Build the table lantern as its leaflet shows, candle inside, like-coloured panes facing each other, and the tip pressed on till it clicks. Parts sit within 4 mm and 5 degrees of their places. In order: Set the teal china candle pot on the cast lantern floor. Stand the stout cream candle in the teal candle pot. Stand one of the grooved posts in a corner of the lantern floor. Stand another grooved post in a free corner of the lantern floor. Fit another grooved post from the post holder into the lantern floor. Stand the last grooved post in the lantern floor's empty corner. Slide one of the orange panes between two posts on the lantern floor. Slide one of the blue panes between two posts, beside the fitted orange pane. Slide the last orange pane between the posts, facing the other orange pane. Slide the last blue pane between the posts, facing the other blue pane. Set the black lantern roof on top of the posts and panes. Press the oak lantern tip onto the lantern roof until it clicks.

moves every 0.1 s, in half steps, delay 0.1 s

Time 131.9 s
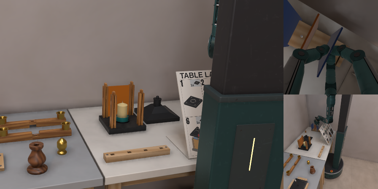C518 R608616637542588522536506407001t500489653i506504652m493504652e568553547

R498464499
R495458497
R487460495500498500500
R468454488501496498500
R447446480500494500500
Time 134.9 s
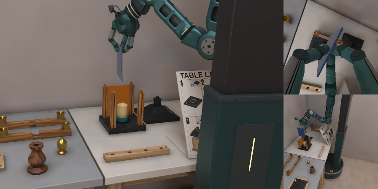C518 R481570595481588544595505530001t500489653i506504652m493504652e560552550

R470530475499488502500m508493495
R488520488m508493495
R498508496m508493495
Rt499511494m507493495
Rt499511494m507493495
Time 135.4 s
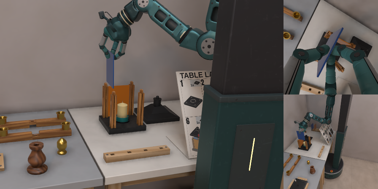C518 R476574592479588542594506535001t500489653i506504652m493504652e560552549

R500500500500498500500t499511494m507493495
R502504501499496502500i490495494m507493495
R502508504498496503500t499511494i490495494m507493495
R501510503t499511494i490495494m507493495
R500510500t499511494i490495494m507493495
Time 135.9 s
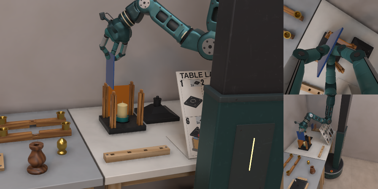C518 R477576592476588541593508537001t500489653i506504652m493504652e561552549

R500512500t499511494i490495494m507493495
R500512500t499511494i490495494m507493495
R500512500t499511494i490495494m507493495
R500512500t499511494i490495494m507493495
R500512500t499511494i490495494m507493495
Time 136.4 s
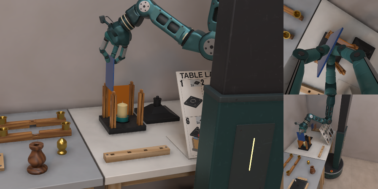C518 R476579592476588541593508537001t500489653i506504652m493504652e563552549

R500510500t499511494i490495494m507493495
R501510498t499511494i490495494m507493495
R501510498t499511494i490495494m507493495
R500506500t499511494i490495494m507493495
Rt499511494i490495494m507493495
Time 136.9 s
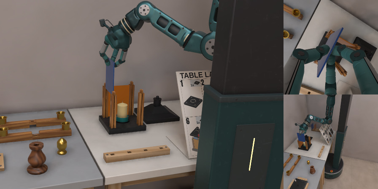C518 R477582592476588541593508537001t500489652i506504652m493504652e563552548

Rt499511494i490495494m507493495
R500500500t499511494i490495494m507493495
R500504500t499511494i490495494m507493495
R500520500t499511494i490495494m507493495
R500538500t499511494i490495494m507493495
R500552500t499511494i490495494m507493495
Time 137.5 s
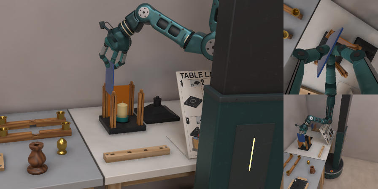C518 R476586592476588541593508537001t500489652i506504652m493504652e564553548

R500558500t499511494i490495494m507493495
R503560499t499511494i490495494m507493495
R503560499t499511494i490495494m507493495
R500558500t499511494i490495494m507493495
R500556500t499511494i490495494m507493495
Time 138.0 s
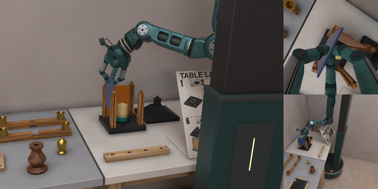C518 R477601592477588541593508537001t500489652i506504652m493504652e566553547

R500552500t499511494i490495494m507493495
R500544500t499511494i490495494m507493495
R500532500t499511494i490495494m507493495
R501520498t499511494i490495494m507493495
Rt499511494i490495494m507493495
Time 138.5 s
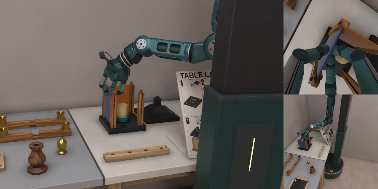C518 R477612592476588541593508537001t500489652i506504652m493504652e566553547

R500502500t499511494i490495494m507493495
Rt499511494i490495494m507493495
Rt499511494i490495494m507493495
Rt499508496i493497496m505494496
Rt500503499i497499499m502498499
Rt500499500i501500500m499500500
Rt500499500i501501500m499501500
Rt500499500i502501500m498501500
Rt500498499i502501500m498501500
Rt500496499i504502500m496502500
hold
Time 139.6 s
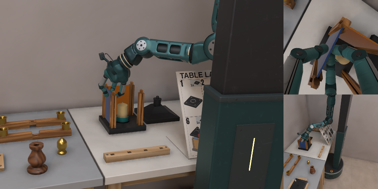C518 R477612592476588541593508537008t500485652i509505652m490506652e566553547

Rt500499500i504502500m496502500
Rt500501500
hold
Ri501501501
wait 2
R500478500
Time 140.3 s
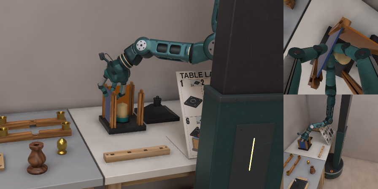C518 R477612592476588541593508537015t500484652i513508653m486508652e566553547

R500458500
R503452502498500499500
R512460507t500497500i503502500m498501500
R533468522499500502500t500495500i504502500m496502500
R556474535500502504500t500496500
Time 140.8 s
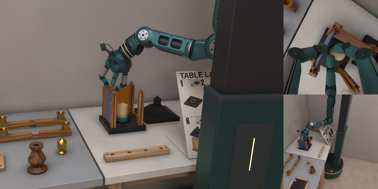C518 R480602594476588540593508537019t500482652i515509653m485509652e568553546

R575474549500502507500
R586474558501500510500
R590474560503502511500
R590476560504502509500
R589478562505504508500
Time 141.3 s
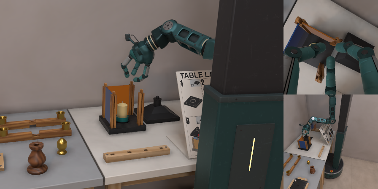C518 R501595608468585541592517536023t500480652i517510653m483510653e574552537

R591480563506506506500
R592484561502510504500
R594488558500512500500
R597496555496514495500
R599502552492516493500
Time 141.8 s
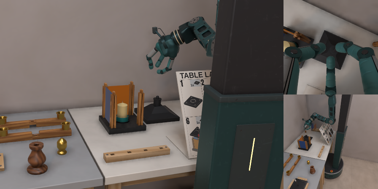C518 R526591624469584545594519529023t500480652i517510653m483510653e569552538

R600506547487516490500
R602510544484518488500
R603514542482518487500
R604516540478518487500
R602518539476518486500
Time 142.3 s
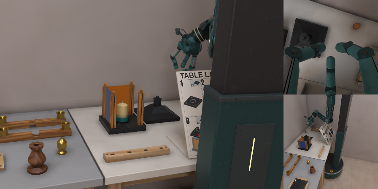C518 R553593635482592536598514513023t500480652i517510653m483510653e569552552

R603518538476518486500
R603520538475516487500
R604520536474516489500
R602520535473516491500
R602522535473516491500
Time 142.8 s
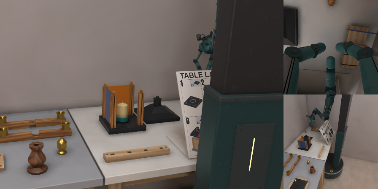C518 R580599644495599515600506495023t500480652i517510653m483510653e578548573

R601524534473514491500
R595524533475514492500
R574520525479510492500
R551516516487506495500
R524510507494504499500
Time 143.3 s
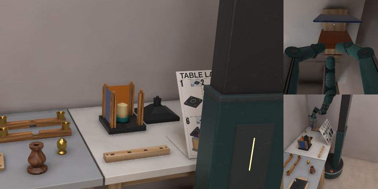C518 R602605651502600495599498485023t500480652i517510653m483510653e590535593

R506504501498502499500
R498500499
hold
R501502498
R503510495
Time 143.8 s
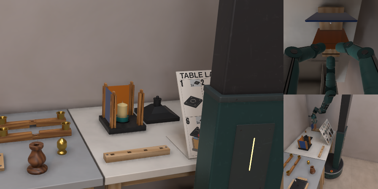C518 R603605652502600494599497484023t500480652i517510653m483510653e591534594

R503520490
R502528492
R500530496
R500528500
R500524500
